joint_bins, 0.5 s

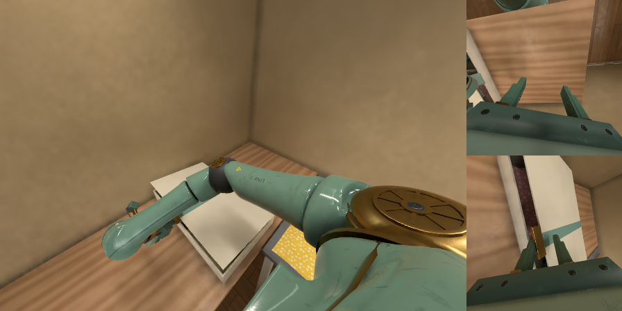R joints 76 5 -105 78 98 -139 -60, 499 -123 130, 35 -66 -66, 6 -69 72, 35. L joints 88 62 -76 121 127 -112 80, 407 255 301, 7 -10 -99, 27 96 -8, 70. Torso joints 398. Base. Head -42 36. Camera 112 -58 650, 60 -54 -59, -67 -74 0

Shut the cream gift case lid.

124 123 126 120 123 130 127 81 128 128 128 128 128 128 128 161 128 128 128 128 128 128
